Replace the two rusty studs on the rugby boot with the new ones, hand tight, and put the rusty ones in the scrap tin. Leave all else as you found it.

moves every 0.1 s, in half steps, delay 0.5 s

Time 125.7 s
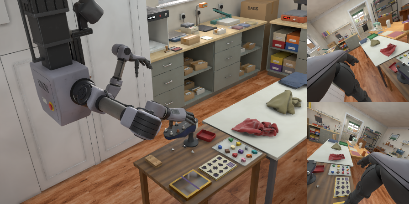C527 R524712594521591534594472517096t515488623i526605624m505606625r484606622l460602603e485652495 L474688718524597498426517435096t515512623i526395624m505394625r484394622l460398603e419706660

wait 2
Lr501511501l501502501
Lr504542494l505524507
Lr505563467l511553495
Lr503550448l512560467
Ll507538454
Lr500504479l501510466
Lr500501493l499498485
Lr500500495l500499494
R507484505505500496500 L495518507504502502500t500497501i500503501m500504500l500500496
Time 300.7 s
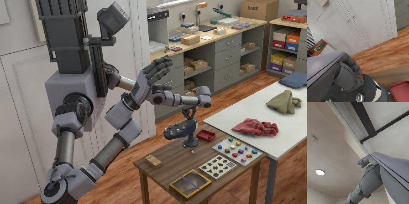C527 R507602494595491529498403477096t515488623i526605624m505606625r484606622l460602603e417675434 L544762694500600500586500450009t516468624i521443626m505444625r488457556l472460551e494697648

L500500497500506500500t499501500i500501500
L502500499500510500500t499503500i500499500m500498500
L502502499500534500500t500506500i501494499m500493499r500501502l500501502
L502502499500564500500t500505500i501491499m500491500r500501505l500501504
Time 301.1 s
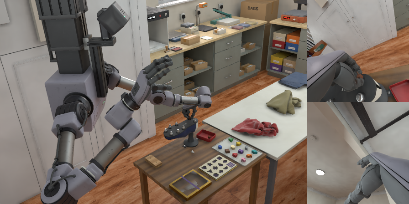C527 R507602494595491529498403477096t515488623i526605624m505606625r484606622l460602603e417675434 L544762694500600500585500448013t515469624i522441626m505442625r488457556l472460551e494696648

L499502498500592500500t501502500i501493499m500492500r500501505l500501504
L499502498499610498500t500499500i500498500m500498500r500501505l500501505
L497500500499618498500m500501500r500501505l500501504
L498500501500618500500t500499500r500501504l500501504
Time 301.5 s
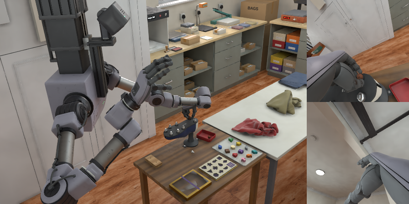C527 R508602494595491529498403477096t515488623i526605624m505606625r484606622l460602603e417675434 L545762694500600500575500434021t514473624i522437626m505437625r488457557l472461552e490702647

L500500500500618500500i500501500r500501503
L500500500499618498500
L498500501499620498500
L498498501499618498500
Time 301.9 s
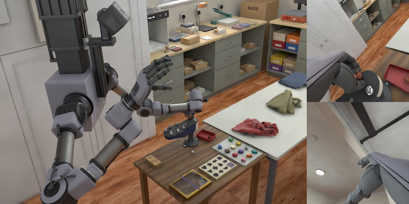C527 R507602494595491530498403477096t515488623i526605624m505606625r484606622l460602603e417675434 L544762693499600499506499400025t515473624i522433625m505433625r489459564l473462558e469720651

L501498502497620497500
L501498502496618498500
L500498503497612500500
L501498502496604498500
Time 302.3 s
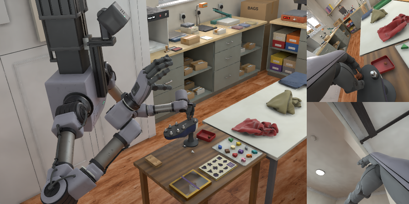C527 R507602494595491530498403477096t515488623i526605624m505606625r484606622l460602603e418675434 L544762693498600501429499430025t515473624i522433625m505433625r489460566l473462560e448724665

L501498502496604498500
L501496504497604500500
L502496506497606500500
L501498504497610500500
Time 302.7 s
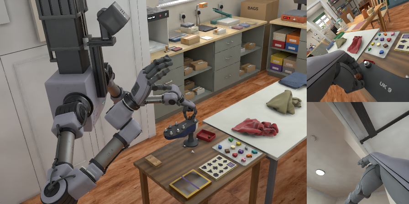C527 R507602494595491530498403477096t515488623i526605624m505606625r484606622l460602603e417675434 L544762693498600501400498495025t515473624i522433625m505433625r489460566l473462560e439713684

L501498502497608500500
L502496499496592501500
L500496497497574503500
L499498496500550503500
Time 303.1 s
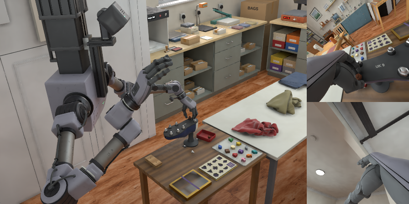C527 R507602494595491529498403477096t515488623i526605624m505606625r484606622l460602603e417675434 L544763693499600502424498564024t515473624i522434625m505433625r489460566l473462560e450705688

L499496496500524503500
hold
hold
hold
